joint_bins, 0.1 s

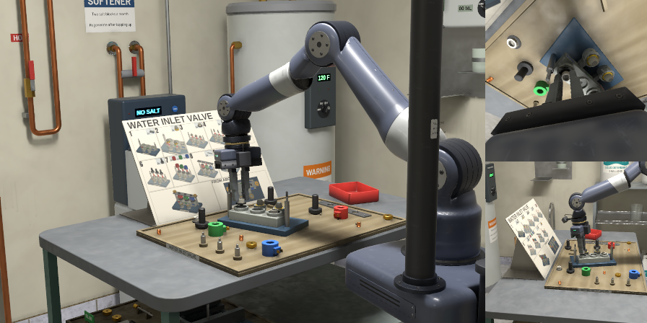R joints -23 53 60 3 74 21, 562 221 84, -12 1 -99, 0 -100 -1, 17. Torso joints 544. Base. Camera -988 910 501, 90 -40 -19, -41 -91 -2

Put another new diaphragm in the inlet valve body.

128 128 128 128 127 128 26 128 128 128 128
